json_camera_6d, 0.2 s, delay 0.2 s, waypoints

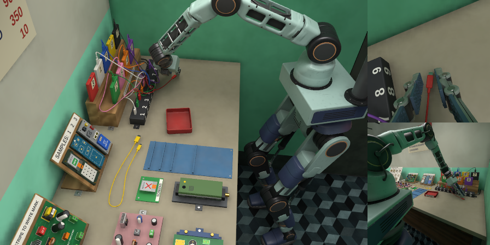R -45 -234 1646, 17 10 98, 96 20 -19, 25. Base. Camera 1044, 0 -71 -71
{"arm": {"position": [-0.045, -0.234, 1.646], "rotation": [0.212, -0.975, 0.060, 0.963, 0.198, -0.186], "gripper": 0.025}, "base": [0.000, 0.000, 0.000]}

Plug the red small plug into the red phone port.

{"arm": {"position": [-0.050, -0.225, 1.657], "rotation": [0.335, -0.942, 0.029, 0.904, 0.312, -0.292], "gripper": 0.025}, "base": [0.001, 0.001, 0.000]}
